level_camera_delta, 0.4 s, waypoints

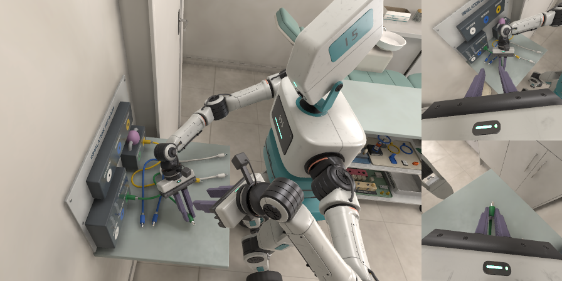R 12 939 476, 36 81 -47, -79 -1 -61, 16. L 47 623 364, -47 78 43, 68 0 74, 40. Base. Camera 996, 7 74 67, 100 -10 0

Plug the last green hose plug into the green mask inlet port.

R481436530497529498484 L500500500 B500500500
